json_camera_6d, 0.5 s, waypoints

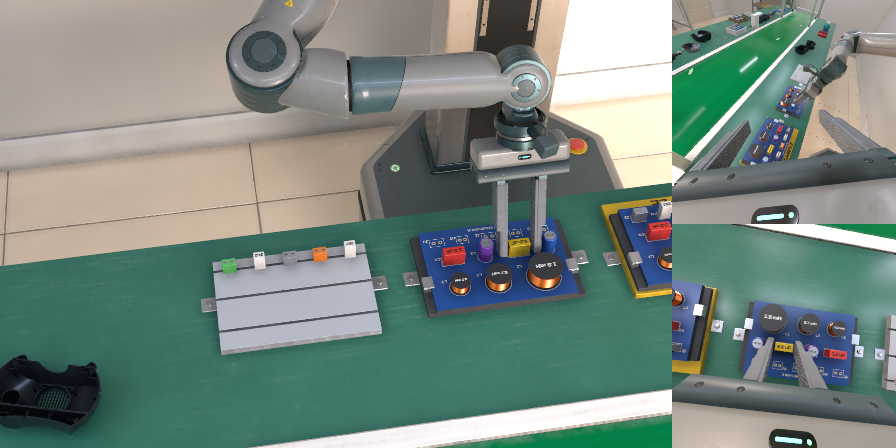R 263 29 1615, 7 87 49, -99 13 -8, 38. L 594 -196 1434, -75 61 26, -55 -79 28, 128. Base. Camera 1306, -2 -63 -77
{"right": {"position": [0.263, 0.029, 1.615], "rotation": [0.131, 0.481, -0.867, -0.989, 0.125, -0.080], "gripper": 0.038}, "left": {"position": [0.594, -0.196, 1.434], "rotation": [-0.380, -0.070, -0.922, -0.546, -0.788, 0.285], "gripper": 0.128}, "base": [0.000, 0.000, 0.000]}

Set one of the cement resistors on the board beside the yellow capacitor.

{"right": {"position": [0.257, 0.004, 1.585], "rotation": [0.131, 0.480, -0.867, -0.989, 0.124, -0.081], "gripper": 0.038}, "left": {"position": [0.594, -0.196, 1.434], "rotation": [-0.380, -0.071, -0.922, -0.546, -0.787, 0.286], "gripper": 0.128}, "base": [0.000, 0.000, 0.000]}
